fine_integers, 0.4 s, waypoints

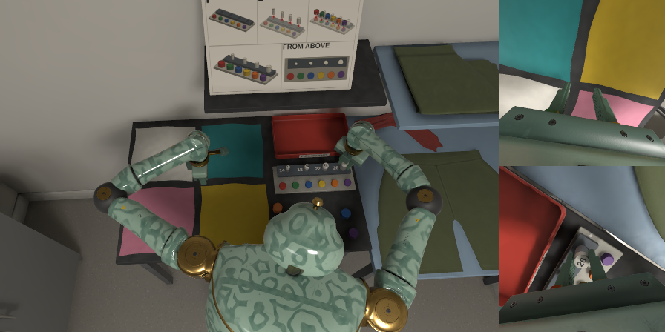R 645 -135 56, 1 0 -100, -45 -89 0, 25. L 439 356 97, 0 0 -100, -95 -31 0, 43. Base. Camera -35 61 1197, 45 12 -89, 26 -96 0
64510,-13545,5625,30561,-7242,156,2527,43857,35597,9673,-25426,18440,7,4277,0,0,0

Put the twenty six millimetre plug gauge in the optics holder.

64563,-13562,4694,30562,-7248,162,109,43852,35593,9669,-25426,18440,7,4277,-1,-1,1
